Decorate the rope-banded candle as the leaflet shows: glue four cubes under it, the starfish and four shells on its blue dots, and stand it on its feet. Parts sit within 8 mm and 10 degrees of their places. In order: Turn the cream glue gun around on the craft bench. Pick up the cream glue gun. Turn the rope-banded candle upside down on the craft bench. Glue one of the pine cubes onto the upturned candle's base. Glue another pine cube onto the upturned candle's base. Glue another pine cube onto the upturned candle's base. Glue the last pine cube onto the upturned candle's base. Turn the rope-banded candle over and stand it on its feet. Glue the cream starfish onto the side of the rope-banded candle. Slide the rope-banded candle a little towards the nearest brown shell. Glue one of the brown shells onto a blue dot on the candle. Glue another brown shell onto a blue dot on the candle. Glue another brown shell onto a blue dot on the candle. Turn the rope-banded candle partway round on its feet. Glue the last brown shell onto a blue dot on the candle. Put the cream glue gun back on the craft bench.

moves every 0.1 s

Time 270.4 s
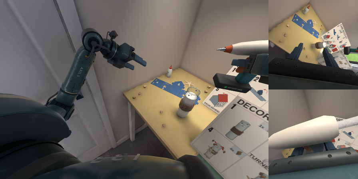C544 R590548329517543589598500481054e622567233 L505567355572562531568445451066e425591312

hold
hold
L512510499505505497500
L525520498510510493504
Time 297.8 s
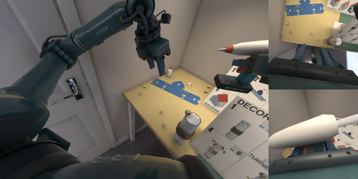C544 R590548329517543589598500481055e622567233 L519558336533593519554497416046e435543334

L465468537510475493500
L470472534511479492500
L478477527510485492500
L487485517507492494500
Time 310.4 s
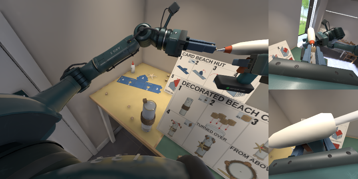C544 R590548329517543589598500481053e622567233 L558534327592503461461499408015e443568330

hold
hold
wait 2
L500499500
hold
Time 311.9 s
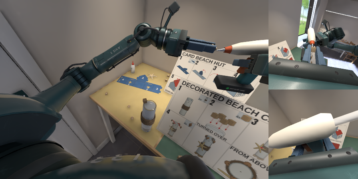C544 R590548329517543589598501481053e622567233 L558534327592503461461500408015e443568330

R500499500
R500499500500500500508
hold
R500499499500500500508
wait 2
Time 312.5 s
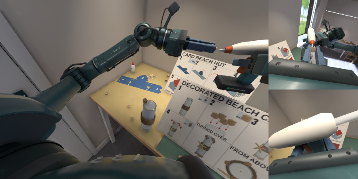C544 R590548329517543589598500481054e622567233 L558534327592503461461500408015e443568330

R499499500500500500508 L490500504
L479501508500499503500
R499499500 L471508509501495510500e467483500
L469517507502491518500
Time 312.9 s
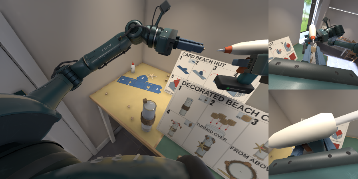C544 R590548329517543589598500481055e622567233 L549537329593513466466497406015e436565330

L469528502503489523500
L469536497503489524500
L468541493503489525500
L467542491502488525500
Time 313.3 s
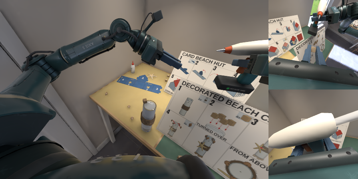C544 R590548329517543589598500481055e622567233 L536552328587546482484492402015e420554328

L466542491502488525500
L464540491502488525500
L463538493503489526500
L464537494503489526500
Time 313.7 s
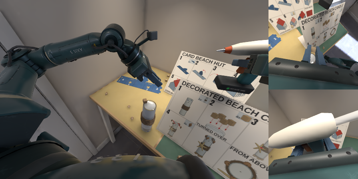C544 R590548329517543589598500481055e622567233 L521569325566575498504494400015e412548325

L469538495502489525500
L476538497502489522500
L486533498502493516500
L494524499501496509500
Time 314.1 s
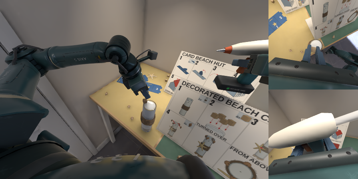C544 R590548329517543589598500481055e622567233 L512584324543590508518500402015e414547326

L498513500
L499505500
hold
hold
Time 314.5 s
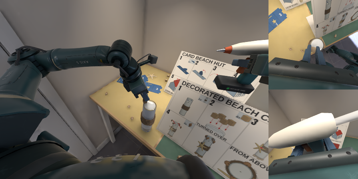C544 R590548329517543589598500481055e622567233 L512586324542590508519500402015e415548327

L510501502
L519504504
L520508505
L515511504e514503505
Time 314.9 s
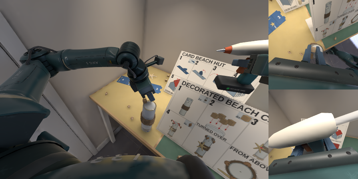C544 R590548329517543589598500481055e622567233 L519588325542591508519500402015e421549329

L507507502e507501502
Le502498501
L500500500
hold
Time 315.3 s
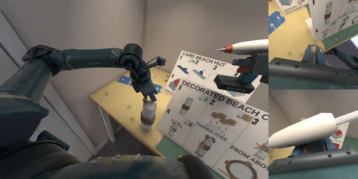C544 R590548329517543589598500481055e622567233 L520589326542590508519500402015e423549330

hold
L499502500
L499504500
L500505500
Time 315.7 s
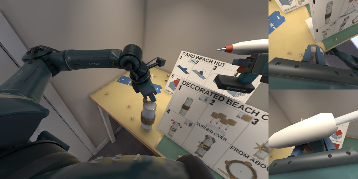C544 R590548329517543589598500481055e622567233 L520590326542590508519500402015e422549330

L500504500
L500504500
L500504500
L500505500
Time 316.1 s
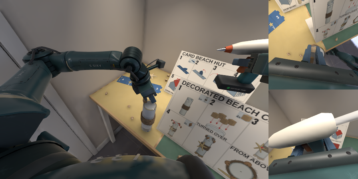C544 R590548329517543589598500481055e622567233 L520591326542590508519500402015e422550330

L500500500
hold
hold
hold
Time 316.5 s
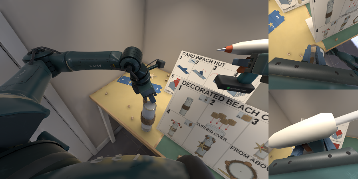C544 R590548329517543589598500481055e622567233 L520591326542590508519500402015e422550330

hold
hold
hold
L500501500
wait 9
L499501500500500500507
hold
hold
hold
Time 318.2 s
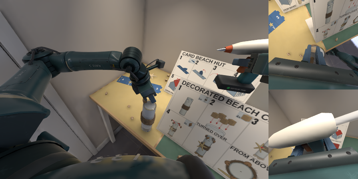C544 R590548329517543589598500481055e622567233 L520592326542590508519500402017e422550330

hold
hold
L501494499
L501483499
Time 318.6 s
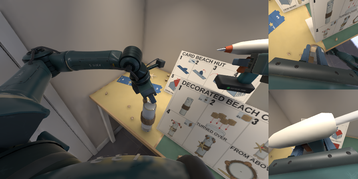C544 R590548329517543589598500481055e622567233 L520590326542590508519500402022e422550330

L499471502501496499500
L496464507501490498500
L492459516502484497509
L486456525502479496500
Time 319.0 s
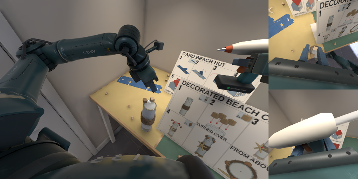C544 R590548329517543589598500481055e622567233 L518574331543589517535501406030e422544330

L482456532503477495516
L480457534503477495500
L481457533503477496508
L482456530503477496500e496481497
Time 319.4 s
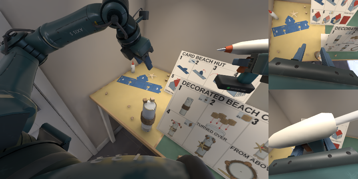C544 R590548329517543589598500481055e622567233 L509556345540585535565501424047e417537328

L485460526503479496500e497480497
L487469520502484497500e500485498
L492481513502490498500e502494500
L497492505e501498500
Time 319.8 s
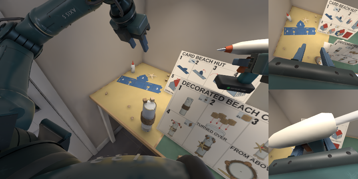C544 R590548329517543589598500481055e622567233 L505545352535582545579500438047e417531327

hold
L500500500500500500500
hold
B501501497
B504505486
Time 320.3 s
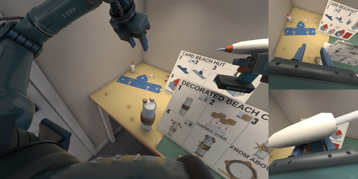C544 R590547329517543589598500481055e622566233 L505544352535582545579500439047e417531327

B508511471
B513517456
B516521445
B519525436
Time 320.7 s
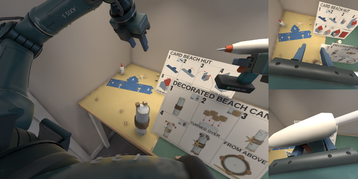C544 R590547329517543589598500481055e622566235 L505545352535582545579500439047e416531324

B521527429
B523528425
B523527426
B521526430
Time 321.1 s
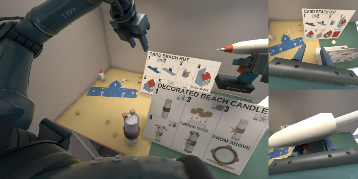C544 R590547329517543589598500481055e622566235 L505545352535582545579500439047e415531323

B518524436
B515520447
B512515460
B508509475
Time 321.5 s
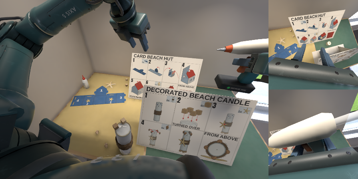C544 R590548329517543589598500481055e622566233 L505545352535582545579500439047e417531325

B503504489
hold
hold
hold
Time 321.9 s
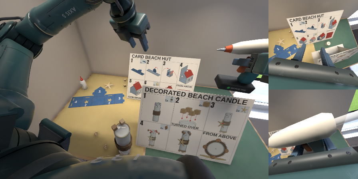C544 R590547329517543589598500481055e622567233 L505544352535582545579500438047e417531327

hold
L491504493498507501500
L481508488495513503500
L471515501494511506500
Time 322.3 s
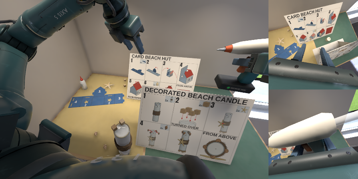C544 R590547329517543589598500481055e622566233 L500547349537585537571500430047e413532325

L466521520493505508500
L469527533494500508500
L474530538496498507500
L479532539497497506500
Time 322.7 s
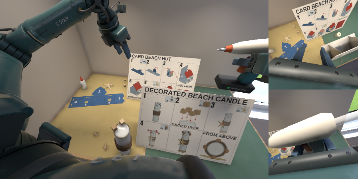C544 R590547329517543589598500481055e622566233 L488558363528591530571502430047e407537322

L482534540498496505500
L486536539498496504500
L488538538499497503500
L490539536499498502500
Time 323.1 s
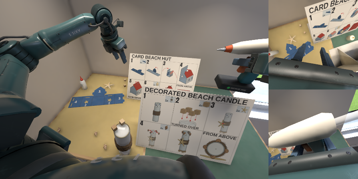C544 R590547329517543589598500481055e622566233 L482574380522593529574504433047e409541324

L491540534500498502500
L492542533e509510505
L494543531500500500500e510509505
L495544529e513514506
